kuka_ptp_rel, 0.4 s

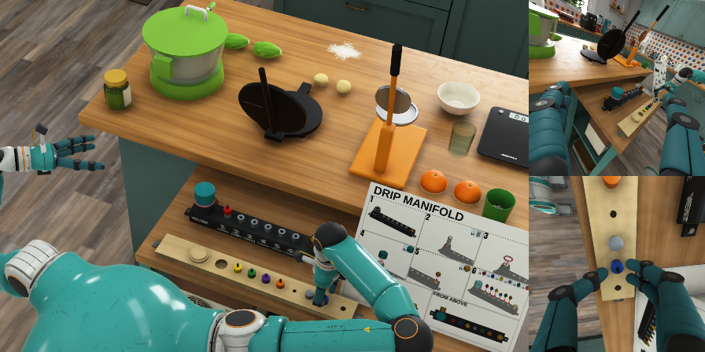R joints 99 106 -62 135 -81 79 -125, 401 -312 850, 11 1 -99, 99 0 11, 24, tips 0 -21 145, 12 20 147, -12 20 146. L joints 33 49 59 133 -72 80 -81, 406 301 1054, 65 -75 -14, -68 -65 33, 126, tips 0 75 145, 12 -74 147, -12 -74 147. Torso joints 334. Base. Camera -696 -577 2365, 66 26 -71, 40 -92 3

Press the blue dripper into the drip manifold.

R: PTP_REL {A1 -1.98, A2 -0.43, A3 -1.02, A4 0.42, A5 -2.39, A6 -2.04, A7 0.54}
R: GRIP(14.9)
R: SET_thumb({thumb_x 0.0, thumb_y 4.3, thumb_z -0.1})
R: SET_index({index_x 0.0, index_y -5.2, index_z 0.0})
R: SET_middle({middle_x 0.0, middle_y -5.1, middle_z 0.0})
